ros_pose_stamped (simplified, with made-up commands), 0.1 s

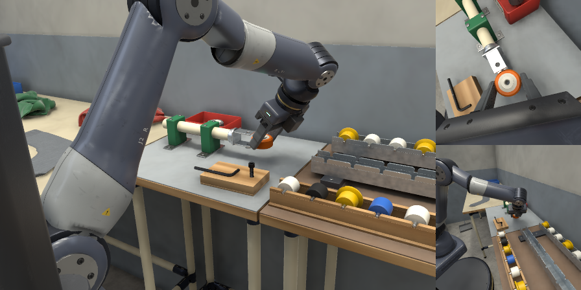R 431 -381 58, 47 32 -82, 55 -83 -1, 50. Base. Camera -385 -153 384, 92 -14 -37, -16 -99 -5
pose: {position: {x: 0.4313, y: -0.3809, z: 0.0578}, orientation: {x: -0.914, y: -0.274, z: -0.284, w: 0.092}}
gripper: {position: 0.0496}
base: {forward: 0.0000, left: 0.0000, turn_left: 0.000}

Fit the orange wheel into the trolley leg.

pose: {position: {x: 0.4352, y: -0.3763, z: 0.0586}, orientation: {x: -0.914, y: -0.274, z: -0.284, w: 0.092}}
gripper: {position: 0.0396}
